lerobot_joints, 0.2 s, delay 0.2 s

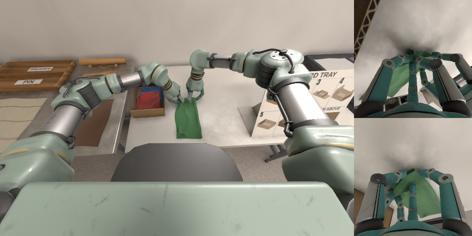R joints 89 17 -107 70 122 -87 -132, 580 -94 822, -3 2 -100, -87 -50 2, 33, tips 0 -24 146, 21 12 147, -22 12 146. L joints 73 22 -84 88 -124 72 31, 558 -18 829, 15 -43 -89, 95 -18 25, 4, tips 0 7 147, 9 -8 147, -9 -6 147. Torso joints 333. Base. Head 0 57. Camera 97 0 1354, 54 0 -84, 0 -100 0
{"right_j1.pos": 88.8, "right_j2.pos": 16.6, "right_j3.pos": -107.4, "right_j4.pos": 70.4, "right_j5.pos": 121.9, "right_j6.pos": -86.6, "right_j7.pos": -131.9, "right_grip.pos": 23, "right_thumb_x.pos": 0.0, "right_thumb_y.pos": -24.3, "right_thumb_z.pos": 146.5, "right_index_x.pos": 21.3, "right_index_y.pos": 12.3, "right_index_z.pos": 146.6, "right_middle_x.pos": -21.5, "right_middle_y.pos": 11.9, "right_middle_z.pos": 146.5, "left_j1.pos": 72.7, "left_j2.pos": 21.8, "left_j3.pos": -84.1, "left_j4.pos": 88.1, "left_j5.pos": -123.9, "left_j6.pos": 72.4, "left_j7.pos": 30.8, "left_grip.pos": 3, "left_thumb_x.pos": 0.0, "left_thumb_y.pos": 7.2, "left_thumb_z.pos": 147.4, "left_index_x.pos": 8.6, "left_index_y.pos": -7.9, "left_index_z.pos": 147.3, "left_middle_x.pos": -9.1, "left_middle_y.pos": -6.0, "left_middle_z.pos": 147.0, "t1.pos": 333.1, "forward.pos": 0.0, "left.pos": 0.0, "turn_left.pos": 0.0, "pan.pos": -0.1, "tilt.pos": 56.9}

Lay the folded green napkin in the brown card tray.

{"right_j1.pos": 88.3, "right_j2.pos": 16.6, "right_j3.pos": -107.4, "right_j4.pos": 70.3, "right_j5.pos": 121.3, "right_j6.pos": -86.2, "right_j7.pos": -131.9, "right_grip.pos": 23, "right_thumb_x.pos": 0.0, "right_thumb_y.pos": -24.1, "right_thumb_z.pos": 146.4, "right_index_x.pos": 21.4, "right_index_y.pos": 12.6, "right_index_z.pos": 147.1, "right_middle_x.pos": -21.6, "right_middle_y.pos": 11.9, "right_middle_z.pos": 146.4, "left_j1.pos": 72.7, "left_j2.pos": 21.9, "left_j3.pos": -84.1, "left_j4.pos": 88.2, "left_j5.pos": -124.0, "left_j6.pos": 72.4, "left_j7.pos": 30.9, "left_grip.pos": 2, "left_thumb_x.pos": 0.0, "left_thumb_y.pos": -8.4, "left_thumb_z.pos": 138.9, "left_index_x.pos": -8.9, "left_index_y.pos": 4.8, "left_index_z.pos": 135.6, "left_middle_x.pos": 8.4, "left_middle_y.pos": 5.4, "left_middle_z.pos": 135.3, "t1.pos": 333.1, "forward.pos": 0.0, "left.pos": -0.2, "turn_left.pos": 0.0, "pan.pos": -0.1, "tilt.pos": 56.9}
